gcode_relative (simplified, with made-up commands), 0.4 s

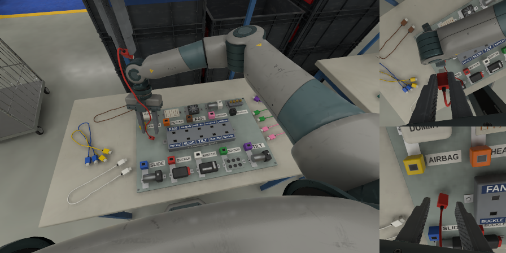R 501 92 65, -32 7 -94, -28 -96 3, 46. L 531 76 421, -1 0 -100, -38 -93 1, 19. Base. Head -11 57. Camera 125 -12 644, 53 -10 -84, -19 -98 0

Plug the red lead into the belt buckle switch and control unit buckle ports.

T1 G91 G1 X-5.2 Y1.2 Z-16.7 A-0.1 B-0.2 C-0.1 S46.0
T2 G91 G1 X-0.1 Y0.4 Z0.0 A0.0 B0.0 C0.0 S0.0
